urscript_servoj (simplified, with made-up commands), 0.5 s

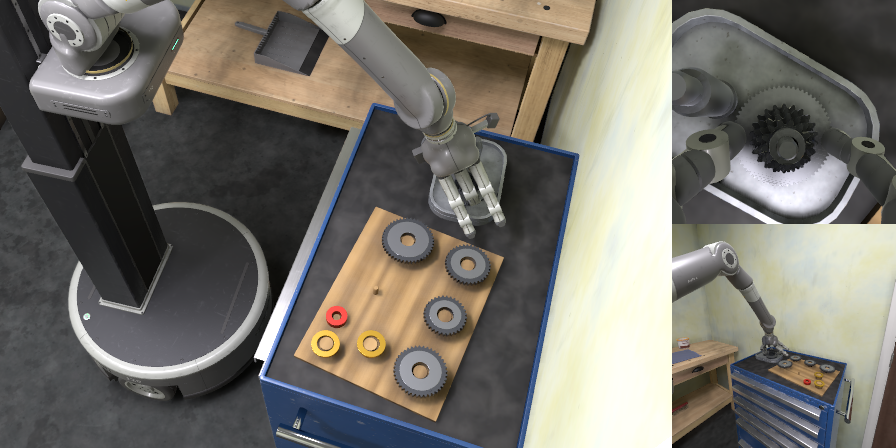R joints 5 51 5 87 11 25 39, 782 25 49, 37 16 -91, 44 -90 3, 58, tips 0 -42 176, 30 123 159, 0 40 178, -30 120 162. Torso joints 924. Base. Camera 739 -867 1210, -13 52 -84, 97 25 0
servoj([0.0898, 0.8845, 0.0843, 1.5171, 0.2003, 0.4378, 0.6772])
rq_move(157)
set_thumb([0.000, -0.042, 0.176])
set_index([0.030, 0.123, 0.159])
set_middle([0.000, 0.040, 0.178])
set_ring([-0.030, 0.120, 0.162])
set_torso([0.924])
set_base([0.000, 0.000, 0.0000])

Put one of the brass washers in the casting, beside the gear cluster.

servoj([0.0920, 0.8372, 0.0743, 1.5366, 0.1936, 0.4705, 0.6769])
rq_move(152)
set_thumb([0.000, -0.044, 0.176])
set_index([0.030, 0.126, 0.156])
set_middle([0.000, 0.041, 0.178])
set_ring([-0.030, 0.125, 0.158])
set_base([0.000, 0.000, 0.0002])
